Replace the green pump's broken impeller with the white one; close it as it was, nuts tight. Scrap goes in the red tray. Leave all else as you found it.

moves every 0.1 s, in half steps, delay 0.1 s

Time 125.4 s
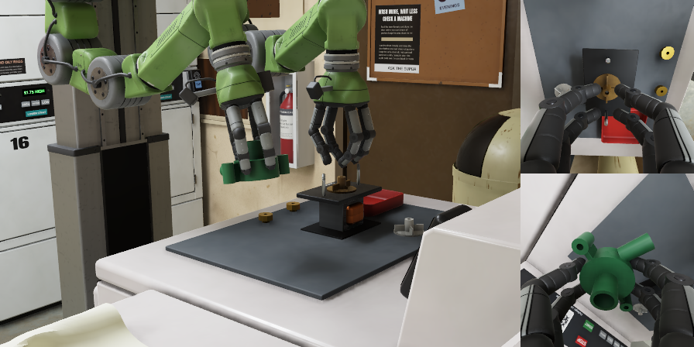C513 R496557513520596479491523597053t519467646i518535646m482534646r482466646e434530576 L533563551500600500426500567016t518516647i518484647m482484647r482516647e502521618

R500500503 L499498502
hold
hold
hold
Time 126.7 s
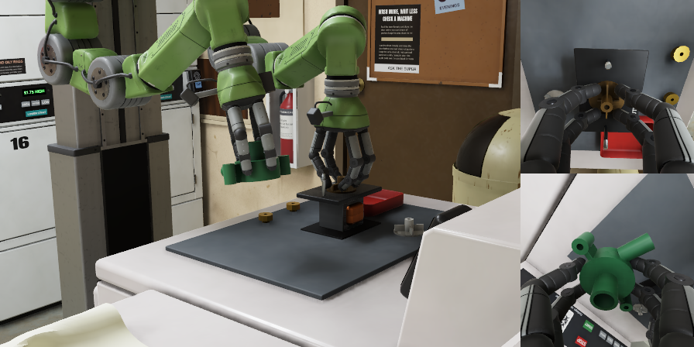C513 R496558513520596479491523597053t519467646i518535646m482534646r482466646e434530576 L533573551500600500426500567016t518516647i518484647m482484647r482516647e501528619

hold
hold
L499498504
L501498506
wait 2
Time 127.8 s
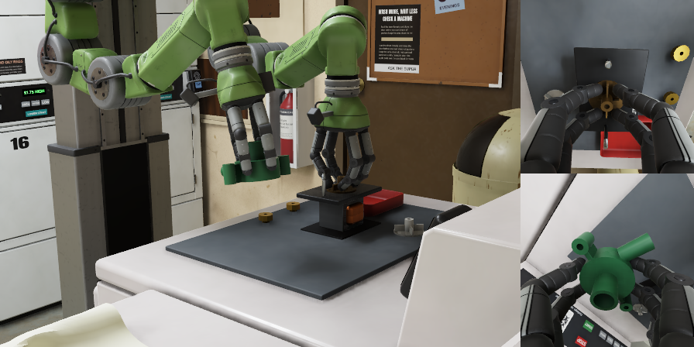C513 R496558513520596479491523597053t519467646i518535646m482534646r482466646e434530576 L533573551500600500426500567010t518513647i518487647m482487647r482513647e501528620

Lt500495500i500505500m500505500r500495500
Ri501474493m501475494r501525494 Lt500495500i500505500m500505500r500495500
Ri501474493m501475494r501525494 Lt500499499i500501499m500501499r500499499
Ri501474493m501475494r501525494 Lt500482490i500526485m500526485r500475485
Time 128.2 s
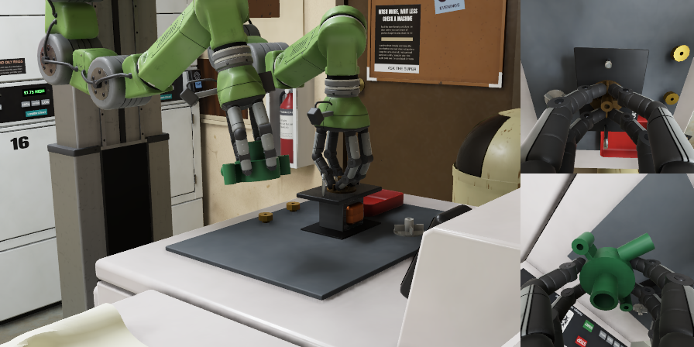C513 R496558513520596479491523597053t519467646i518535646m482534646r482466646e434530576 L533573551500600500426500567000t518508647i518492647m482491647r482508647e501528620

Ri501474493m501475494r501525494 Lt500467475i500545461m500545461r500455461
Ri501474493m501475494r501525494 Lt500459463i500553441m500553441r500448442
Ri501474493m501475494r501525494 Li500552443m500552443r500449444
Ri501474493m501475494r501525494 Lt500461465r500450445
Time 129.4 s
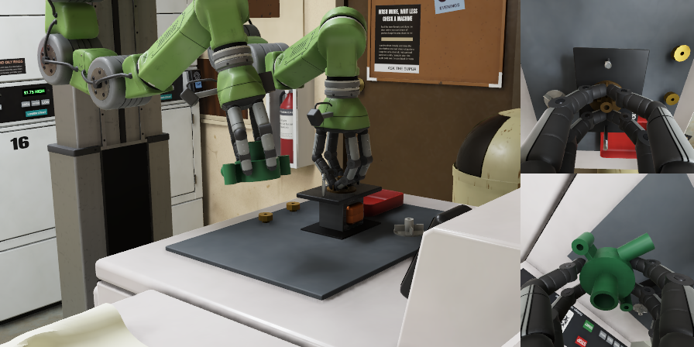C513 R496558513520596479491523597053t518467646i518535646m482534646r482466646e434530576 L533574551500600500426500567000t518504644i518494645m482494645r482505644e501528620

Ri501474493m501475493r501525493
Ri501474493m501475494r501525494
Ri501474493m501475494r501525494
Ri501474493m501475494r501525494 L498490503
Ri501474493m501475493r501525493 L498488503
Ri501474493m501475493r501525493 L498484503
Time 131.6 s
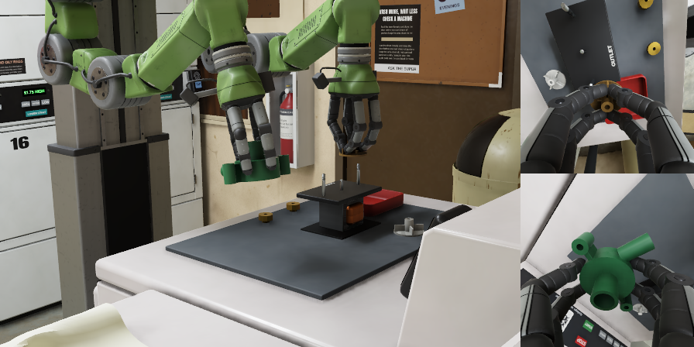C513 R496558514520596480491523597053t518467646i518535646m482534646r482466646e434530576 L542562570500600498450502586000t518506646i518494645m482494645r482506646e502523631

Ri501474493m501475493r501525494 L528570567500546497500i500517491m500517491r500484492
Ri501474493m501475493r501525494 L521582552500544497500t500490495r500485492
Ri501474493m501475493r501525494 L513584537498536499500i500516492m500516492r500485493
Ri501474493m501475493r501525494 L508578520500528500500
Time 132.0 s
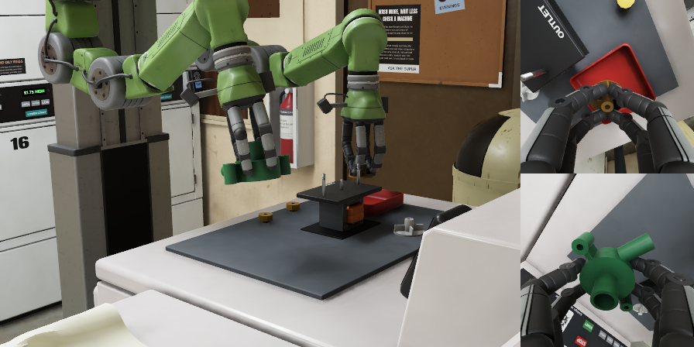C513 R496558514520596479491523597053t518467646i518535646m482534646r482466646e434531576 L548577583500600497480503598000t518507646i518494646m482493646r482506646e500530642

Ri501474493m501475493r501525494 L501564508501516498500m500515492r500486493
Ri501474493m501475493r501525494 L499544504i500515492
Ri501474493m501475493r501525494 L499522502498502499500
Ri501474493m501475493r501525494
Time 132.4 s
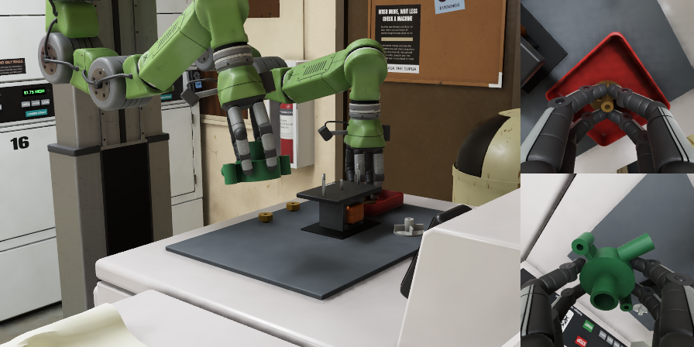C513 R497558513520596479491523597053t518467646i518535646m482534646r482466646e434531576 L548589584500600497489503599000t518507646i518493646m482493646r482506646e499536645

Ri501474493m501475493r501525494 L498500503
Ri501474493m501475493r501525494
Ri501474493m501475493r501525494 Lt500492496i500512494m500512494r500489495
Ri501474493m501475493r501525494 Lt500497499i500505498m500505498r500496498
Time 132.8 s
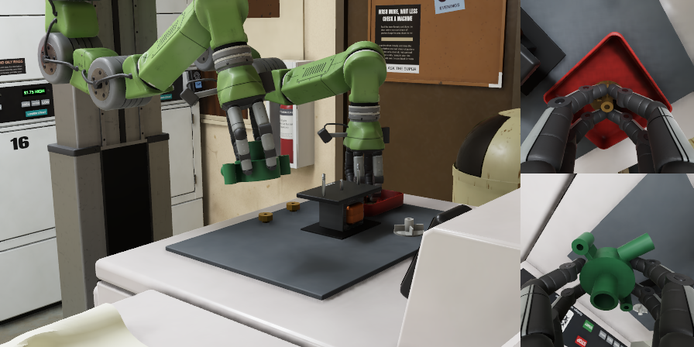C513 R496558514520596479491523597053t518467646i518535646m482534646r482466646e434531576 L548589584500600497490503599000t518506646i518493646m482493646r482506646e499537645

Ri501474493m501475493r501525494 Lt500501500i500499500m500499500r500501500
Ri501474493m501475493r501525494 Lt500501500i500499500m500499500r500501500
Lt500502500i500499500m500498500r500502500
L499498502t500502500i500498500m500498500r500502500
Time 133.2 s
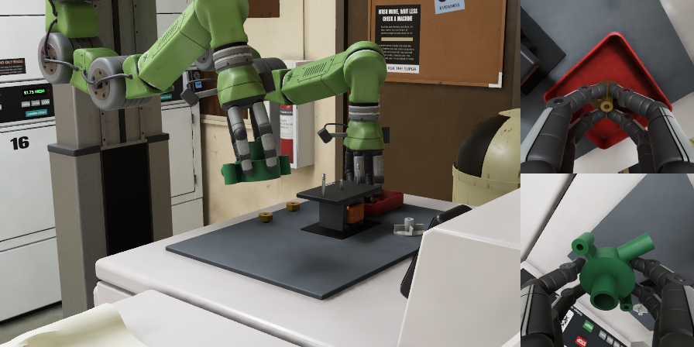C513 R496558513520596479491523597053t518467646i518535646m482534646r482466646e434531576 L548589584500600497490503599001t518508646i518491646m482491646r482508646e499537645

Lt500505500i500495500m500495500r500505500
Lt500508500i500491500m500492500r500509500
Lt500508500
Lm500495500
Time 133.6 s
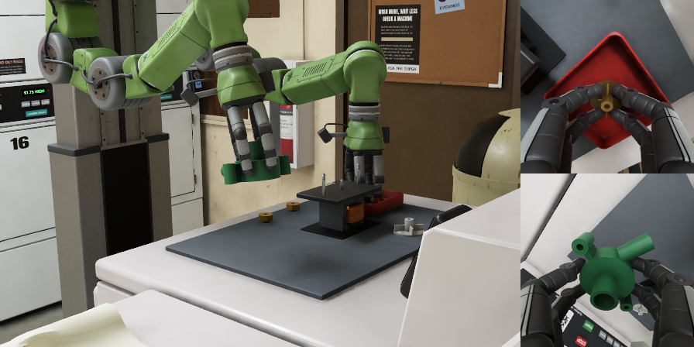C513 R496558514520596479491523597053t518467646i518535646m482534646r482466646e434531576 L548589584500600497490503599013t518515646i518485646m482486646r482514646e499537645

hold
hold
L499496502
L499476502
L500452500500502500500
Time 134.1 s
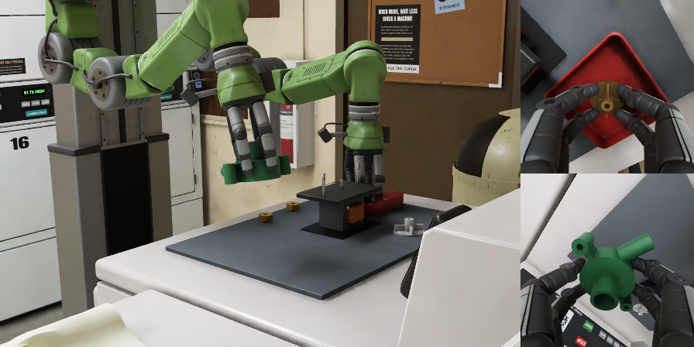C513 R496558513520596479491523597053t518467646i518535646m482534646r482466646e434531576 L548589584500600497490503599020t518518646i518482646m482482646r482518646e499537645

L504426488498514496500
L509412474497528493500
L516418450496536492500
L523438428497540490500
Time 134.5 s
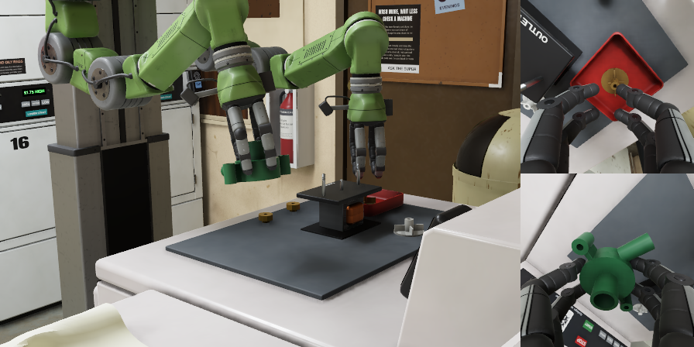C513 R496558514520596479491523597053t518467646i518535646m482534646r482466646e434531576 L550573580503600495503505600020t518518646i518482646m482482646r482518646e501531643

Re501502498 L528462409497544490500e534452433
L533484403498544489500
L534504401497544488500
L533518403497542488500
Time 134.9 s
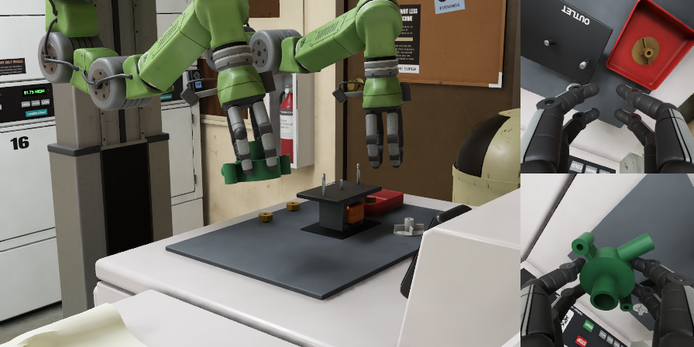C513 R497558513520596479491523597053t518467646i518535646m482534646r482466646e434531575 L557567561507599493534504594020t518518646i518482646m482482646r482518646e507521630

L530528408497542488500
L526538416497540488500
L518542437497534488500
L512538459497524490500
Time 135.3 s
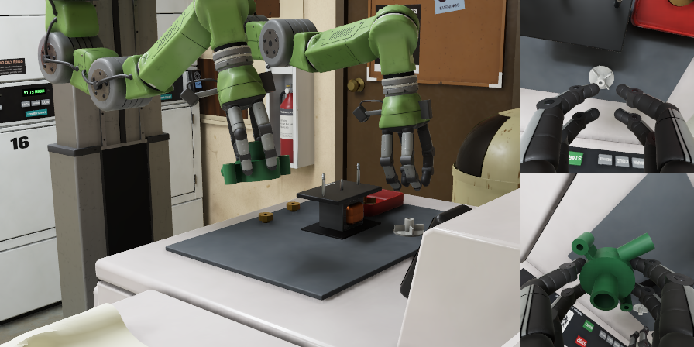C513 R496558513520596479491523597053t518467646i518535646m482534646r482466646e434531576 L563574542512599490560501580020t518518646i518482646m482482646r482518646e513516616

L506526482496514495500
L502510497
hold
hold
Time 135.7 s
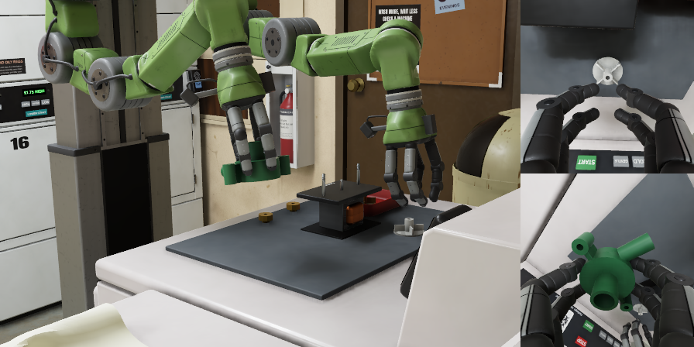C513 R496558513520596479491523597053t518467646i518535646m482534646r482466646e434531576 L564578538514598487567500575020t518518646i518482646m482482646r482518646e514515612

hold
R499498502
L499502502
L499504502
hold
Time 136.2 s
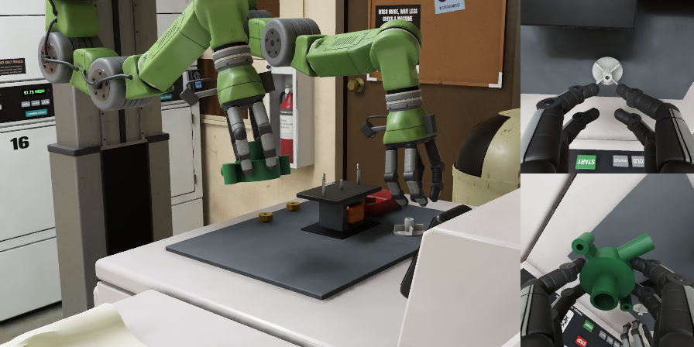C513 R496558513520596479491523597053t518467646i518535646m482534646r482466646e434531576 L565578538515598487567500575020t518518646i518482646m482482646r482518646e514515612

hold
L499502504
L499520504498500499500
L499538504498500496500
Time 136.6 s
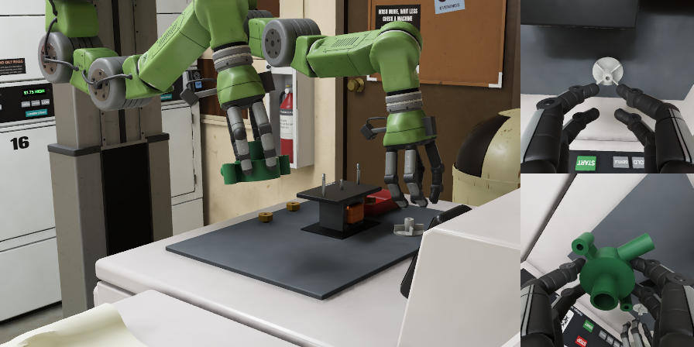C513 R496558513520596479491523597053t518467646i518535646m482534646r482466646e434531576 L565579538515598487567500575020t518518646i518482646m482482646r482518646e514516612

L499546504498500496500
L499542504497500498500
L499526504497500498500
hold
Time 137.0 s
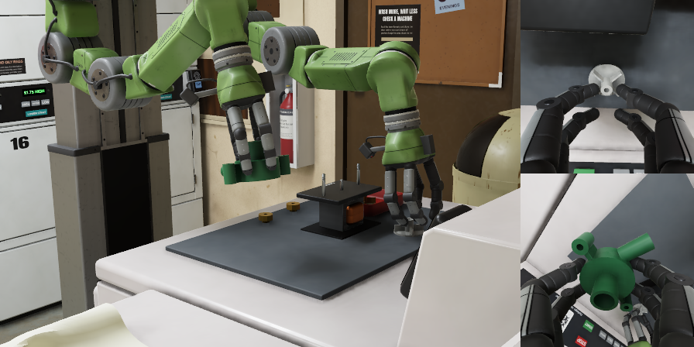C513 R496558513520596479491523597053t518467646i518535646m482534646r482466646e434531576 L565589539516598485566500575020t518518646i518482646m482482646r482518646e513521614

hold
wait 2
L499498502
Lt500496500i500504500m500504500r500496500
hold
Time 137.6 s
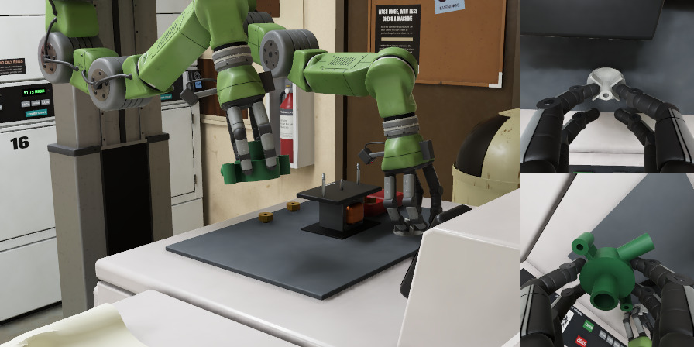C513 R496558513520596479491523597053t518467646i518535646m482534646r482466646e434531576 L565589539517597485567500575020t518518646i518482646m482482646r482518646e513521614

Lt500496500i500504500m500504500
Lt500496500i500504500m500504500r500496500
Lt500496500i500504500m500504500r500496500
Lt500501500i500499500m500504500
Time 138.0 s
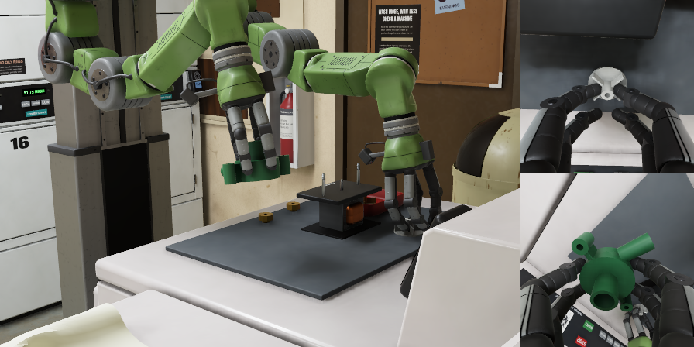C513 R496558513520596479491523597053t518467646i518535646m482534646r482466646e434531576 L565589538517597485567500575013t518514646i518485647m482486646r482514646e513521614

Lm500504501r500496501
Lm500504501r500496501
Lm500505500r500495500
Li500501500m500503499
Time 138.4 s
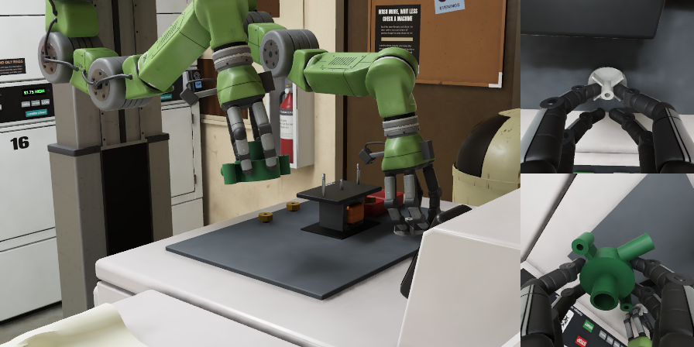C513 R496558513520596479491523597053t518467646i518535646m482534646r482466646e434531576 L565589538517597485567500575014t518515647i518485647m482491647r482510647e513521614

Lt500481492i500527487m500526485r500474485
Lt500498500i500502500m500503500r500497500
Lt500494497i500510496m500511495r500489495
Lt500476486i500534479m500535476r500465476
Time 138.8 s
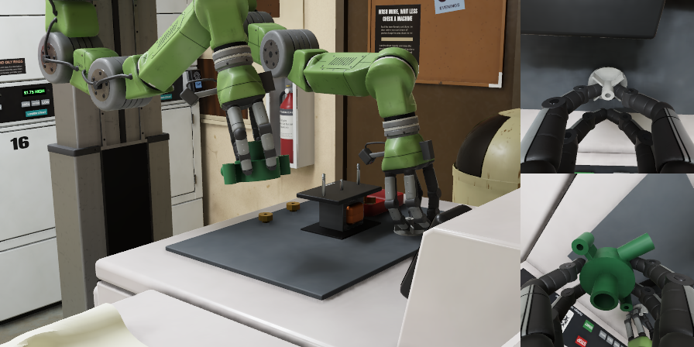C513 R496558513520596479491523597053t518467646i518535646m482534646r482466646e434531576 L565589538517597485567500575010t518513646i518487646m482494646r482506646e513521614

Lt500461471i500551454m500550449r500450449
Lt500458466i500554446m500552440r500448440
L498490503t500459467
L498478503t500460468
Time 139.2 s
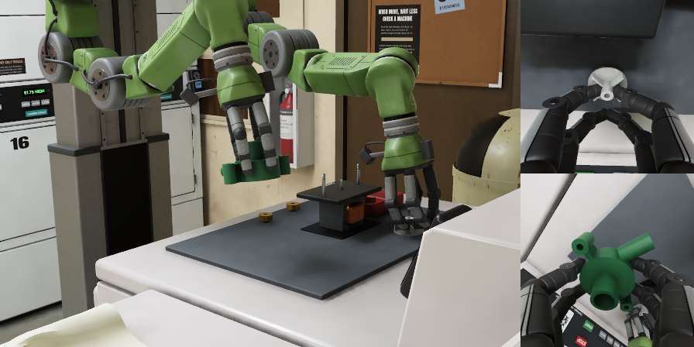C513 R496558513520596479491523597053t518467646i518535646m482534646r482466646e434531576 L565589538517597485567500575007t518511644i518488645m482496645r482504645e513521614

L498470503t500461469i500554446m500551442r500449442
L499468504t500461470
L499474504
hold
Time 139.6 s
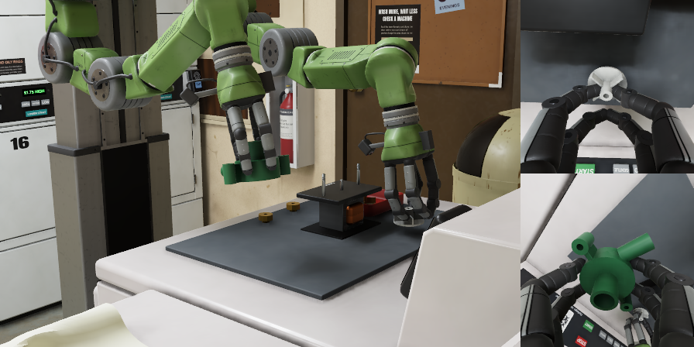C513 R496558513520596479491523597053t518467646i518535646m482534646r482466646e434531576 L565584538517597485567500575007t519510644i518488645m482496645r482504645e513520614

hold
L499498502
hold
L498486503500498500500
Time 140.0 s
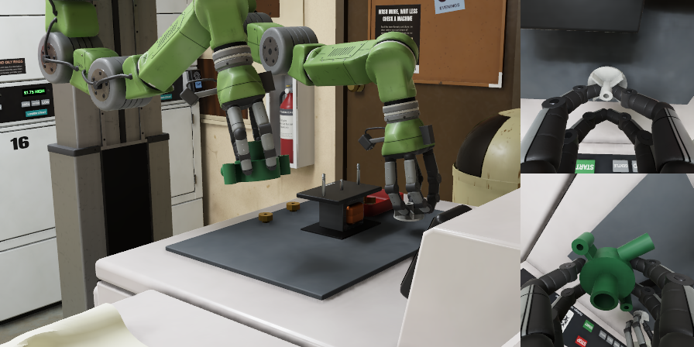C513 R496558513520596479491523597053t518467646i518535646m482534646r482466646e434531576 L565583539517597485567500575007t519510644i518488645m482496645r482504645e513519614

L495464504
L483442510499492502500
L463430517497484500500
L441432527496476502500
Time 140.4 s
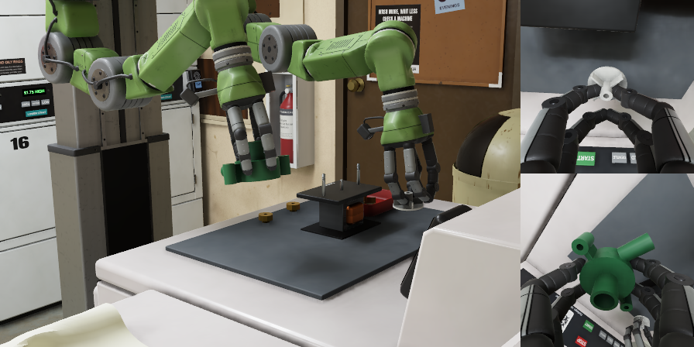C513 R496558513520596479491523597053t518467646i518535646m482534646r482466646e434531576 L563576539517597485565500576007t519510644i518488645m482496645r482504645e512518615

L425442532498474503500
L415458535498474503500
L413472536498476503500
L423488531499480504500
